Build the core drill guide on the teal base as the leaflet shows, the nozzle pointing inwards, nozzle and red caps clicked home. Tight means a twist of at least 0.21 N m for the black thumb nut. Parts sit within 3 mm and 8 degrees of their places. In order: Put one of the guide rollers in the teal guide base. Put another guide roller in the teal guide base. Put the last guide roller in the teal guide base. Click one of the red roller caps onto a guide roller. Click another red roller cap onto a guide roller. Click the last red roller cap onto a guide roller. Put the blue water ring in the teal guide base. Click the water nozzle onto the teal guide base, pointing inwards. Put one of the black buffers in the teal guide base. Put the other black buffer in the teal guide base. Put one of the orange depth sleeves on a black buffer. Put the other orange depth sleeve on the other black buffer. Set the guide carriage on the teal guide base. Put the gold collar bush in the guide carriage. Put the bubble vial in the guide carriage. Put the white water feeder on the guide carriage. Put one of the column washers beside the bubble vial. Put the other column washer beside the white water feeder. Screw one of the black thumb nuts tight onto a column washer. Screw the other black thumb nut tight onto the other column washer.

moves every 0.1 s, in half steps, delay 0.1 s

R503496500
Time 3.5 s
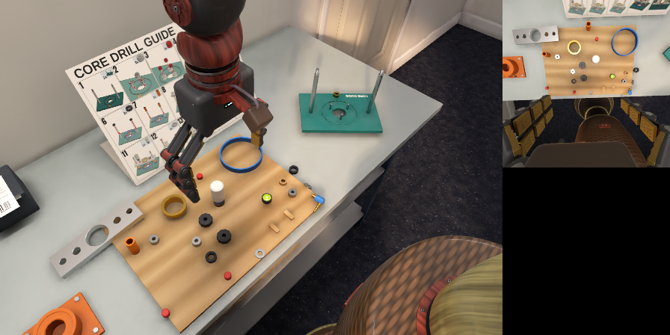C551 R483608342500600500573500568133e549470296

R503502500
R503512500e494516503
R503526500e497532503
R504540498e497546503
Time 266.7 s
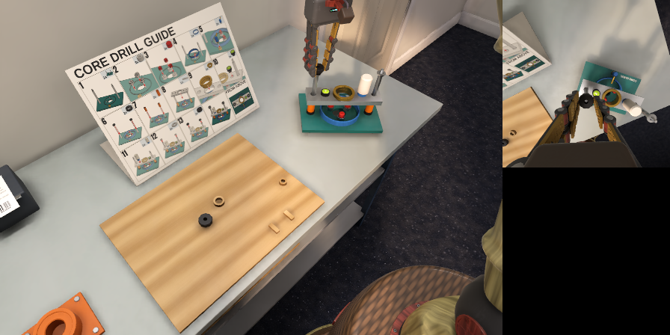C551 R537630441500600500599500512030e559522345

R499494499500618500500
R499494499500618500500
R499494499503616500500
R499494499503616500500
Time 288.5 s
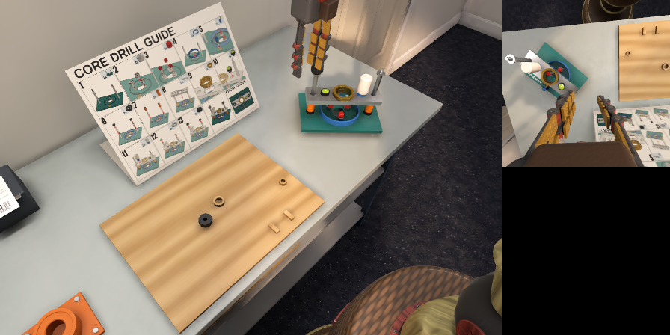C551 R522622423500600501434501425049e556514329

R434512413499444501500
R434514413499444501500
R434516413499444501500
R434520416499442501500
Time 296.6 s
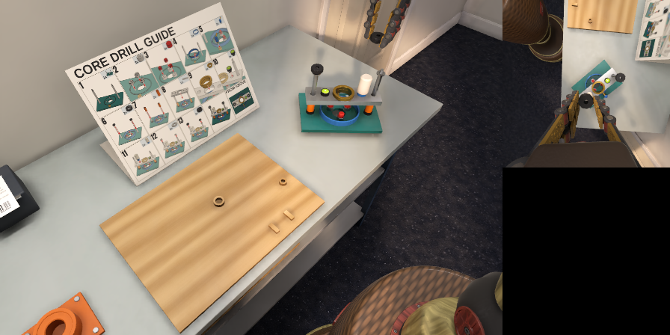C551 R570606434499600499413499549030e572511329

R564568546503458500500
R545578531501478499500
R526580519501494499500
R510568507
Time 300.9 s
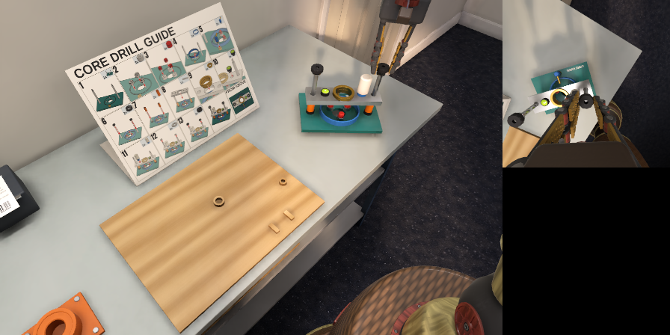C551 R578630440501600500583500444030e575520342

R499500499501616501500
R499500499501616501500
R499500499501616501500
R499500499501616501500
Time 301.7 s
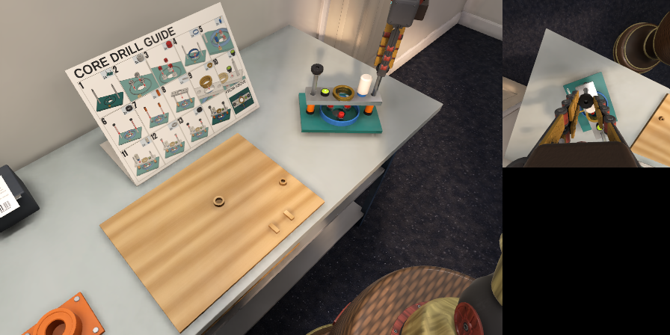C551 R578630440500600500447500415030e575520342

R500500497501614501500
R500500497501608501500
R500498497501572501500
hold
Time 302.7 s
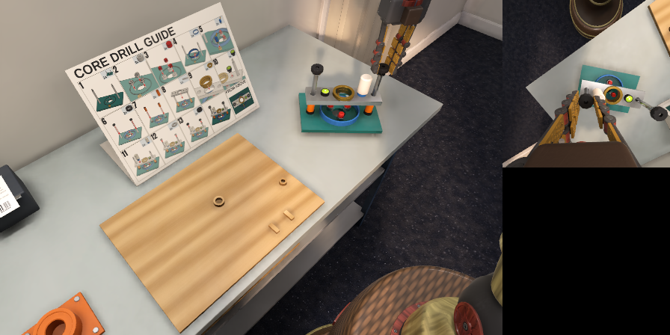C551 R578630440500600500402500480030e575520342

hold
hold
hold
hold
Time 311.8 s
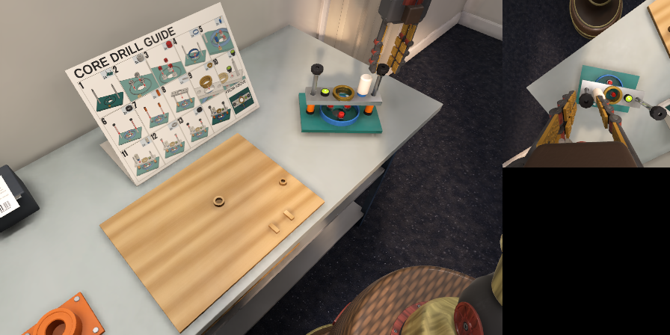C551 R578630440500600500402500481043e575520342

R500498497500476500500
R501496496500432500500
R501496496500398500500
R500496497501384499500
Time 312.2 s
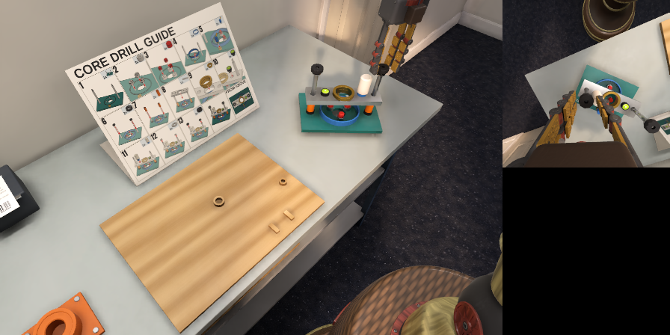C551 R578630440500600500424500435043e575520342

R500496497501382499500
R500496497500384500500
R500496497500384500500
R500496497500384500500
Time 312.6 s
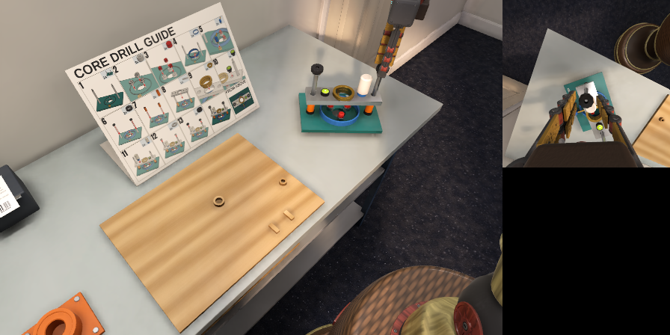C551 R578630440500600501497501400043e575520341

R500496497500382500500
R500496497500382500500
R500496497500384500500
R500496497501384499500
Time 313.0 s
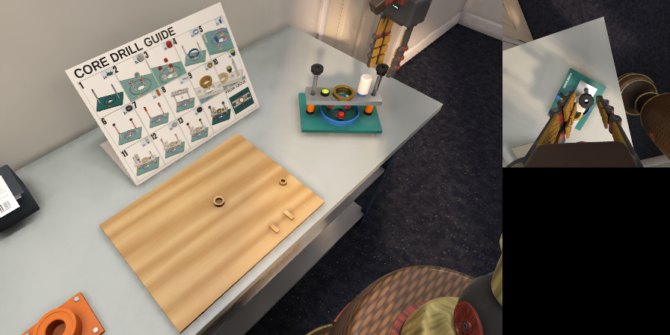C551 R578630440500600501572501431043e575520341

R500496497501384499500
R500496497499384499500
R500496497499384499500
R500496497500382500500
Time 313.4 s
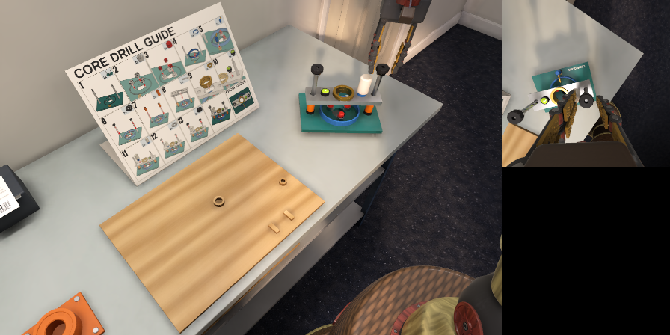C551 R578630440500600500600500507043e575520342

R500496497500382500500
R501496496501384499500
R500498497501384499500
R498498496500384500500
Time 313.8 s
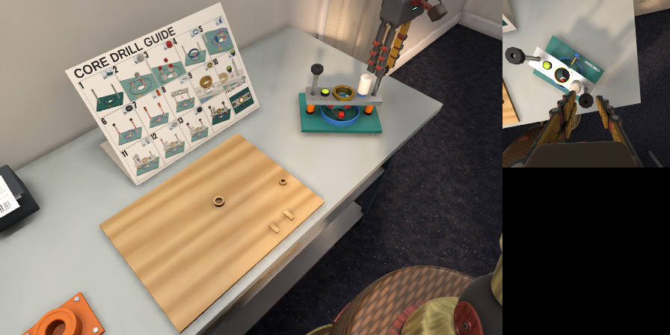C551 R578630440500600501570500571043e575520341

R500496497500382500500
R501496499500382500500
R500496497501384499500
R500496497501384499500
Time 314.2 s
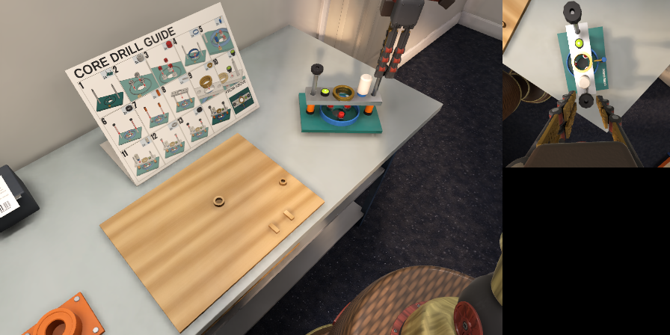C551 R578630440500600500494500600043e575520341

R498496496500384500500
R500496497500384500500
R500496497500384500500
R500496497501382499500
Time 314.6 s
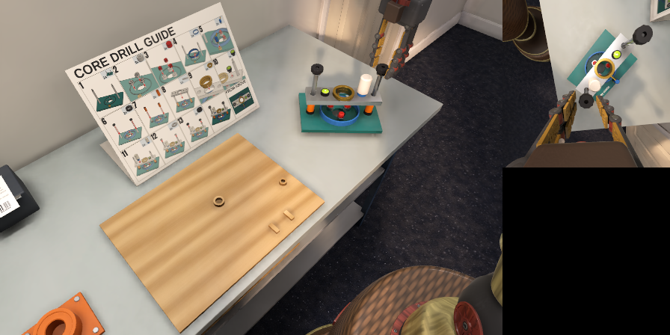C551 R578630440500600500422500563043e575520341

R500496497501408499500
R500496497500452500500
hold
hold
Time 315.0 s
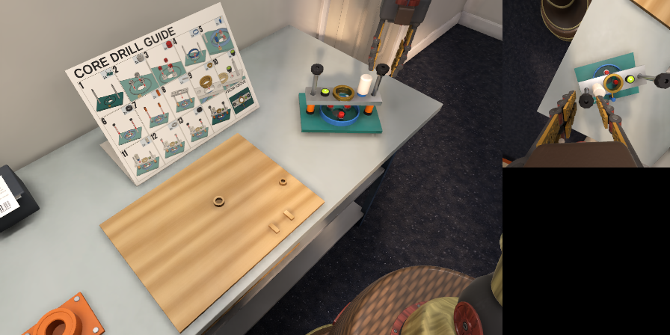C551 R578630440500600500403500525043e575520341

R500496497500502500478
hold
hold
hold
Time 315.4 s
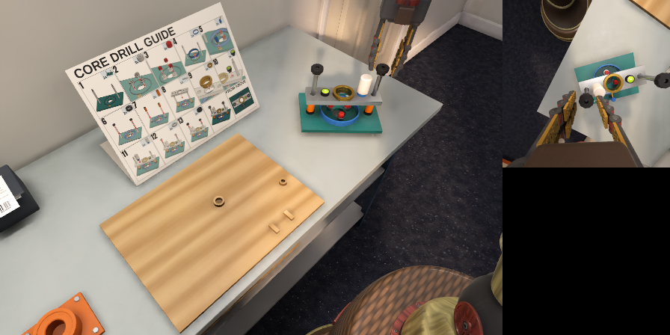C551 R578630440500600500403500526042e575520342

hold
hold
hold
hold
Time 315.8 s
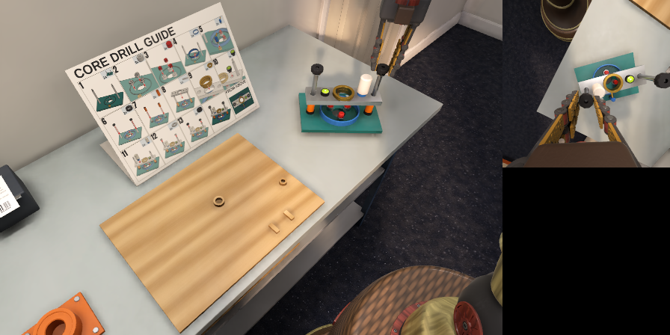C551 R578630440500600500403500526031e575520342

hold
hold
R500496497500524500500
R500496497500568500500
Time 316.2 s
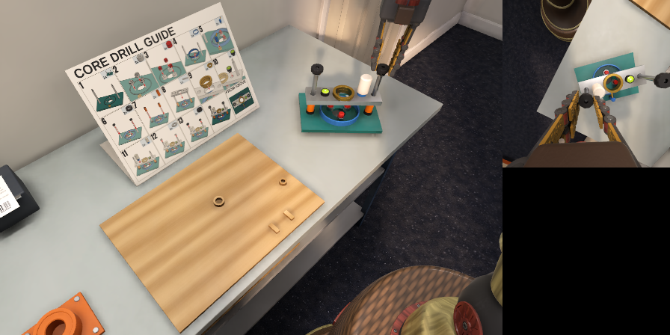C551 R578630440500600500405500531030e575520342

R500496497500602500500
R500496497500616500500
R500496497501618501500
R500496497501616501500
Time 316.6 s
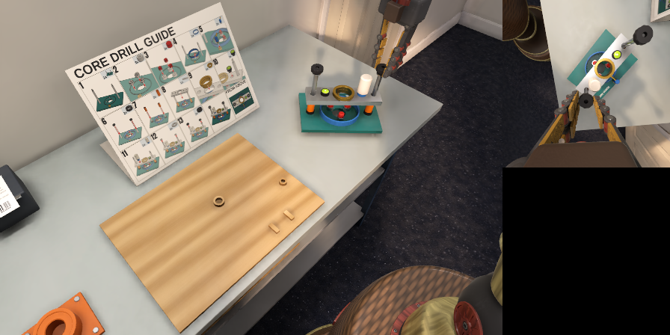C551 R578630440500600500454500589030e575520342

R500496497500616500500
R500496497500616500500
R500496497501618501500
R500496497501618501500
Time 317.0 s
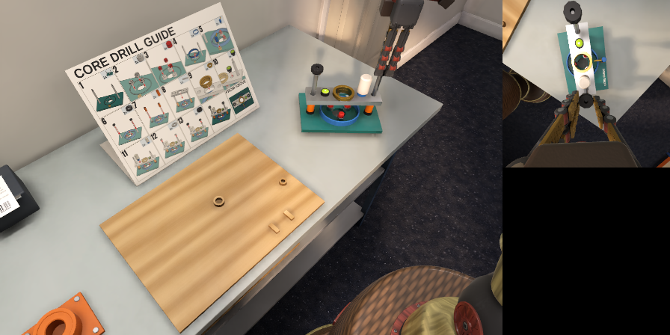C551 R578630440500600500534500594030e575520341

R500496497501616501500
R500496497500616500500
R500494497500616500500
R500494497501618501500
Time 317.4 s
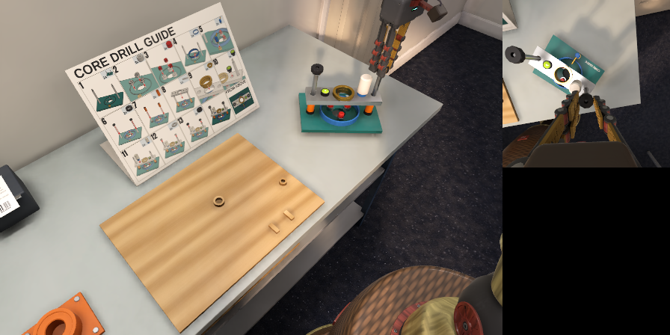C551 R578630440500600500596500529030e575520342

R500494497501618501500
R500494497501616501500
R500494497501616501500
R500494497501618501500
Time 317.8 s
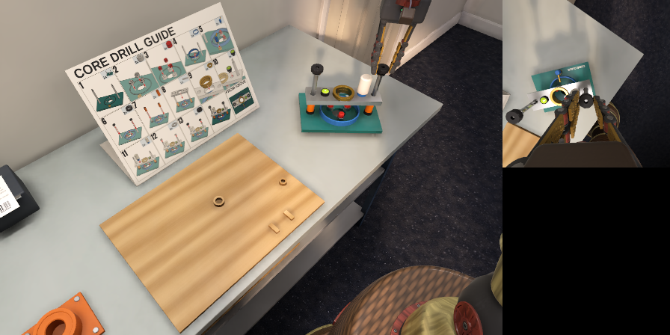C551 R578630440500600500590500457030e575520341

R500494497501618501500
R500494497501616501500
R500494497501616501500
R500494497501616501500
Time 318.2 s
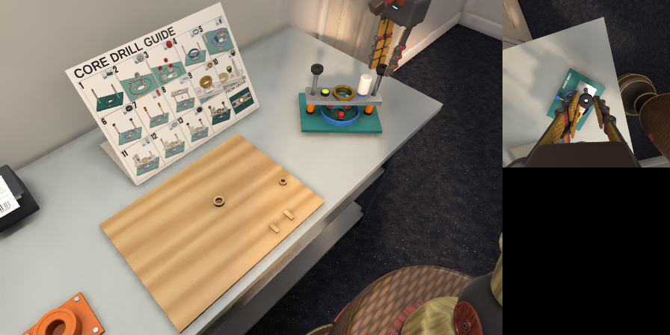C551 R578630440500600500529500404030e575520341

R500494497501618501500
R500494497501618501500
R500494497501616501500
R500494497500616500500
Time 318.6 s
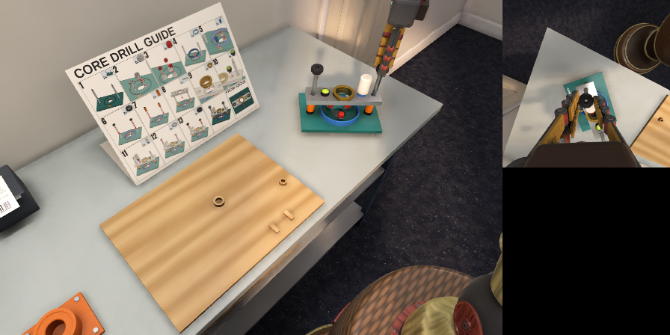C551 R578630440499600500449500414030e575520341

R500494497500616500500
R500494497500618500500
R500494497500592500500
R500494497500548500500
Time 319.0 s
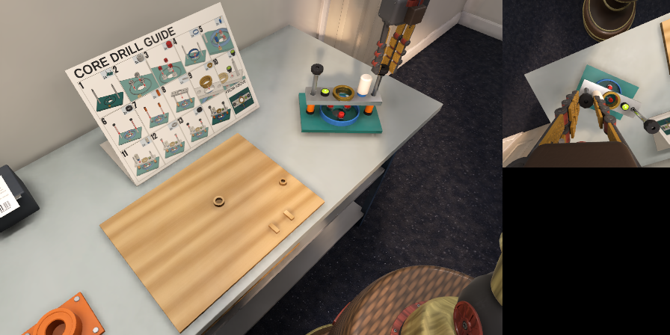C551 R578630440500600500402500478030e575520341

hold
hold
hold
R500494497500500500513
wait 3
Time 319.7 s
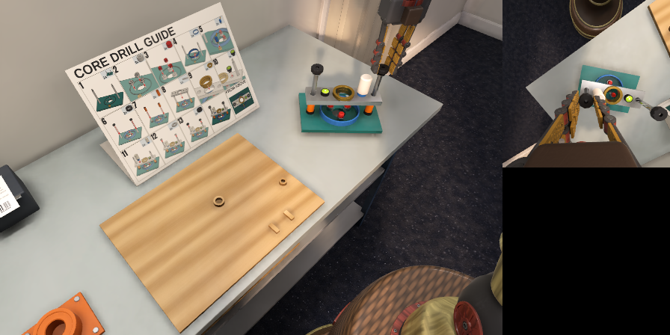C551 R578630440500600500402500481031e575520341

hold
hold
hold
hold
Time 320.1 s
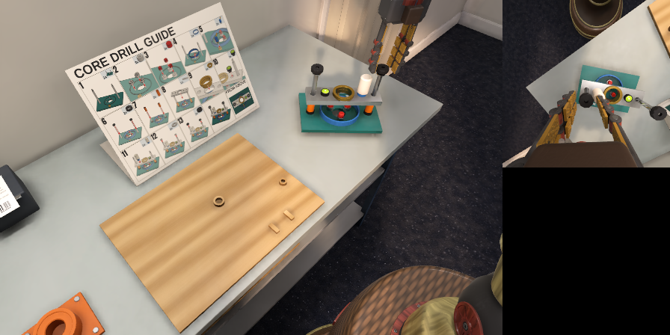C551 R578630440500600500402500480044e575520341

hold
R501500496
R501500496500476500500
R500498497500432500500
R500496497501396499500
R500496497501384499500
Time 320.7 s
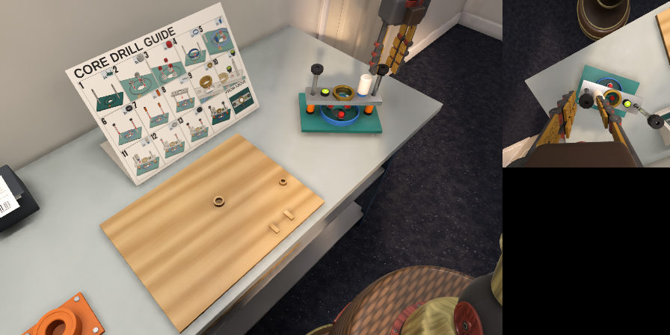C551 R578630440500600500412500452044e575520342

R500496497500384500500
R500496497500384500500
R500496497500384500500
R500496497500382500500
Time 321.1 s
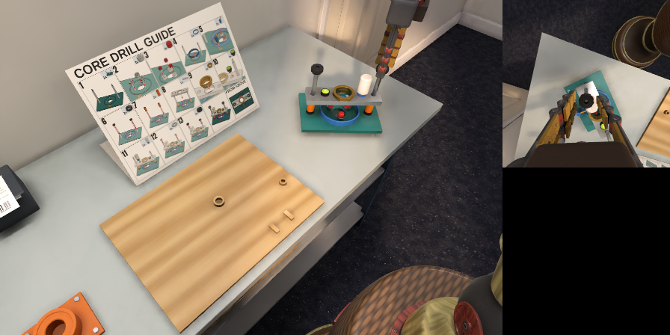C551 R578630440500600501487501401044e575520341

R500496497500382500500
R500496497501384499500
R500496497501384499500
R500496497499384499500
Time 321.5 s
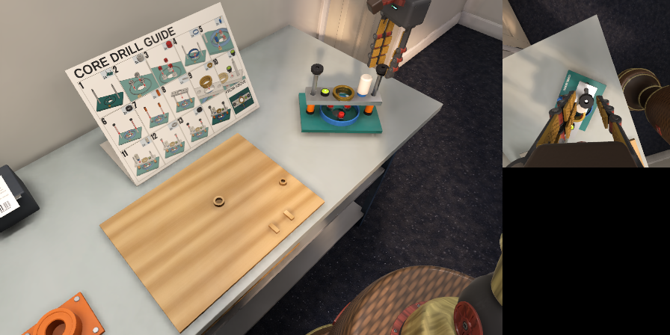C551 R578630440500600501565501424044e575520341

R500496497499384499500
R500496497500384500500
R500496497500384500500
R501496496500384500500
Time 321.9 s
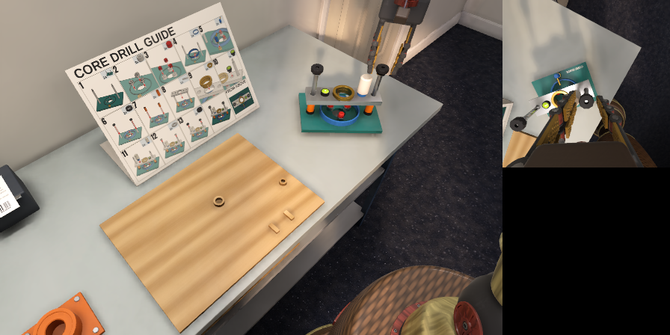C551 R578630440500600500599500486044e575520342

R500496497501382499500
R500496497501382499500
R500496497500384500500
R500496497500384500500
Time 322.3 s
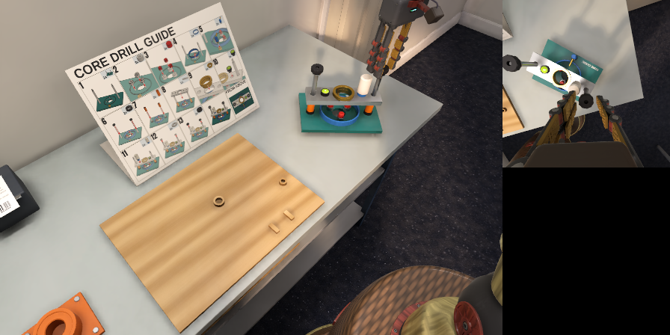C551 R578630440500600500570500572044e575520342

R500498497500384500500
R500496497501384499500
R500496497501384499500
R500496497501384499500
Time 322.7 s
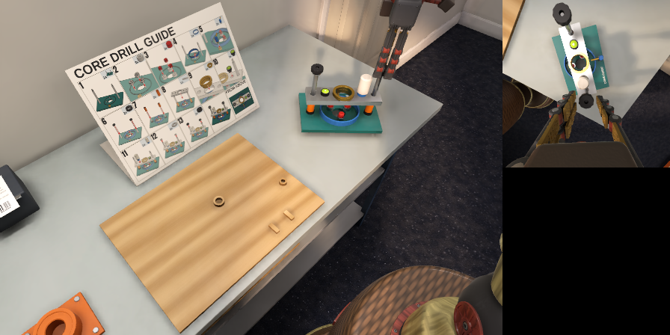C551 R578630440500600501505499600044e575520341

R498496496500384500500
R500496497500384500500
R500496497500382500500
R500496497501382499500
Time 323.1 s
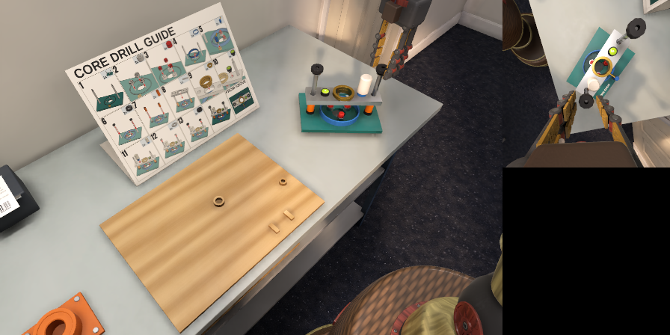C551 R578630440500600500422499563044e575520342

R500496497501408499500
R500496497500454500500
hold
R500496497500500500500
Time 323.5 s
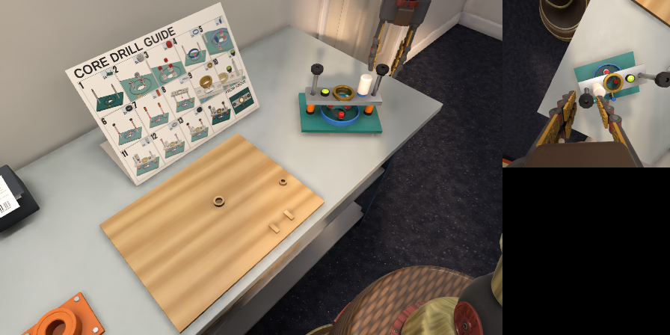C551 R578630440500600500403500526044e575520342

R500496497500500500477
hold
hold
hold
hold
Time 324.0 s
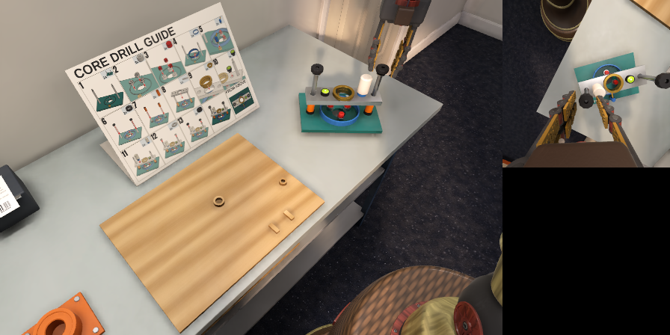C551 R578630440500600500403500526039e575520342

hold
hold
hold
hold
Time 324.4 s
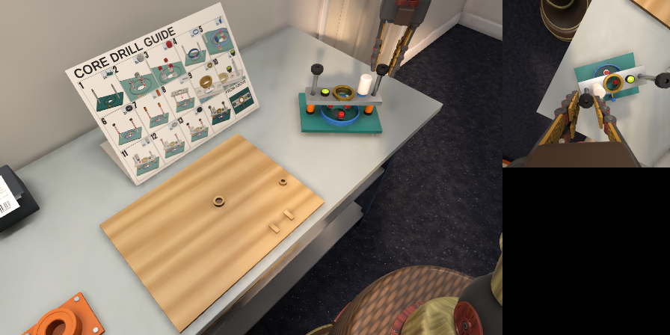C551 R578630440500600500403500526031e575520342

hold
R500496497500524500500
R500496497500570500500
R500496497500604500500
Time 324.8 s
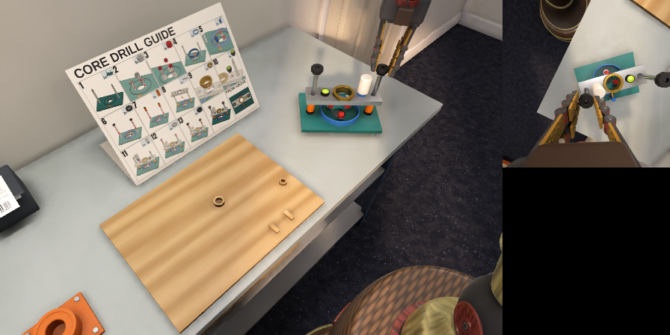C551 R578630440500600500411500546031e575520342

R500496497500616500500
R500496497500616500500
R500496497500616500500
R500496497500616500500
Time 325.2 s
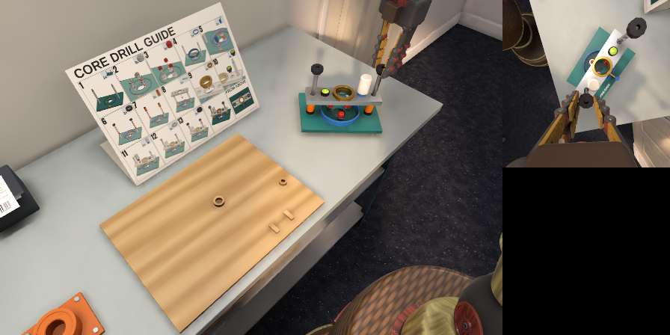C551 R578630440500600500473500596030e575520342

R500496497501616501500
R500496497501618501500
R500496497501618501500
R500496497500616500500
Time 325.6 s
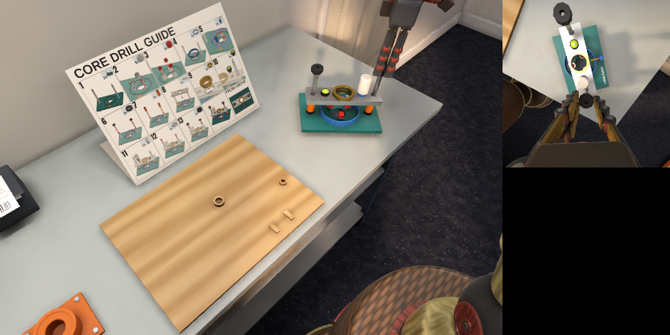C551 R578630440500600500544500590030e575520342

R500496497500616500500
R500496497501618501500
R500496497501618501500
R500496497501616501500
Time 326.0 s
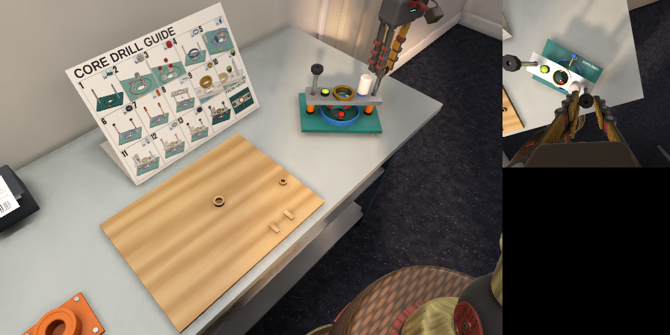C551 R578631440500600501599500517030e575520341

R500496497500616500500
R500494497500616500500
R500494497501618501500
R500494497501618501500
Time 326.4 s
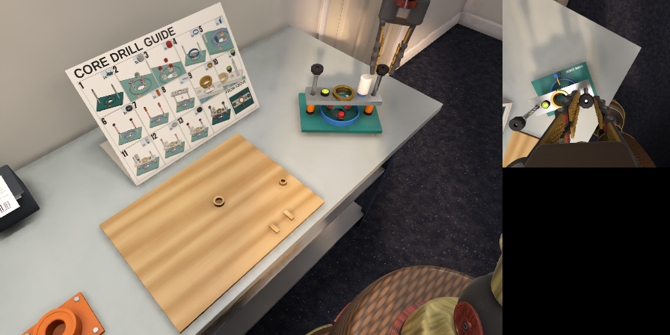C551 R578631440500600500585500448030e575520342

R500494497501616501500
R500494497501616501500
R500494497501616501500
R500494497501618501500
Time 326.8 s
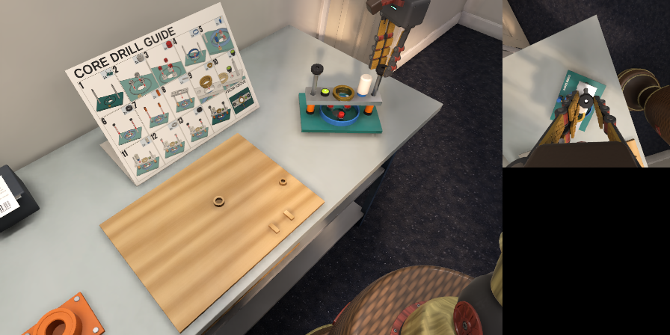C551 R578631440500600500508500400030e575520342

R500494497501618501500
R500494497501616501500
R500494497500616500500
R500494497500618500500
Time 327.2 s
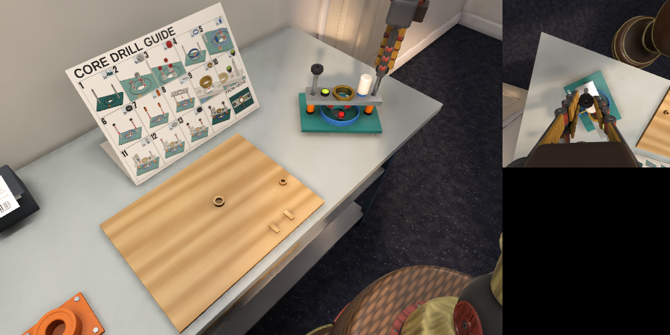C551 R578631440499600500440500420030e575520342

R500494497500618500500
R500494497500592500500
R500494497500548500500
hold
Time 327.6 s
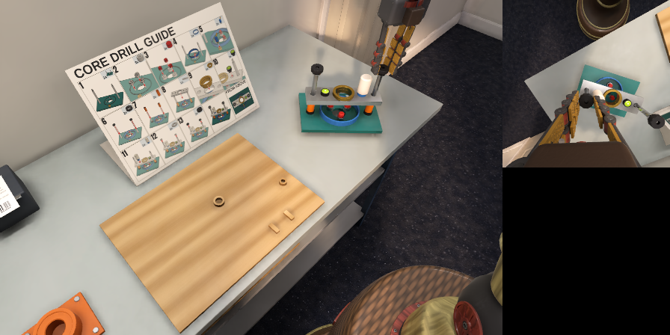C551 R578631440500600500402500479030e575520342

hold
hold
R500494497500498500513
hold
hold
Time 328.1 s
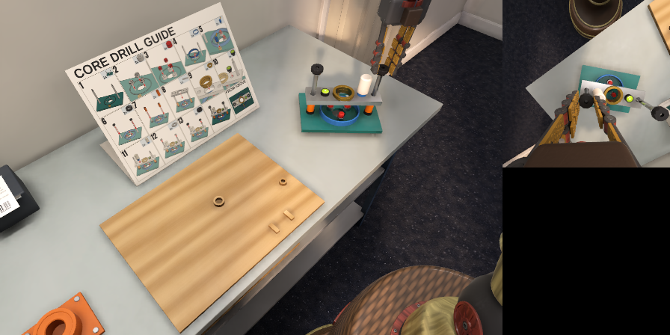C551 R578631440500600500402500481030e575520342

hold
hold
hold
hold
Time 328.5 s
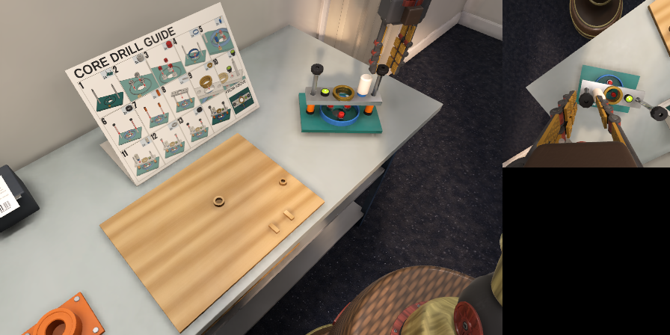C551 R578630440500600500402500481044e575520342

hold
R501496496500478500500
R501496496500436500500
R500496497501402499500
